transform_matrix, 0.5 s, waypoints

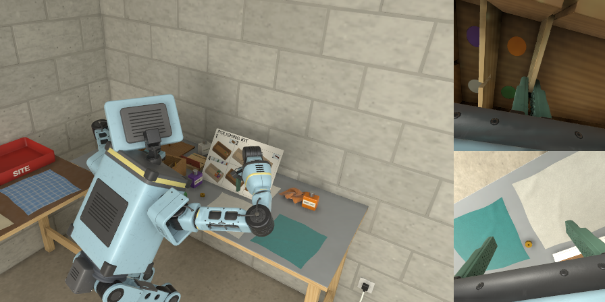R 410 -329 193, 0 0 -100, 1 100 0, 110. L 351 303 50, 0 1 -100, -38 92 1, 6. Base. Camera -645 -1161 1137, 64 60 -48, 70 -71 6
right matrix: -1.000 0.007 0.005 0.410 0.007 1.000 -0.004 -0.329 -0.005 -0.004 -1.000 0.193; gripper: 0.110
left matrix: -0.924 -0.383 0.002 0.351 -0.382 0.924 0.013 0.303 -0.007 0.011 -1.000 0.050; gripper: 0.006
base: 0.000 0.000 0.000

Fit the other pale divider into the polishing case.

right matrix: -1.000 0.007 0.004 0.411 0.007 1.000 -0.003 -0.329 -0.004 -0.003 -1.000 0.193
left matrix: -0.924 -0.382 0.003 0.352 -0.382 0.924 0.016 0.302 -0.009 0.013 -1.000 0.045; gripper: 0.016
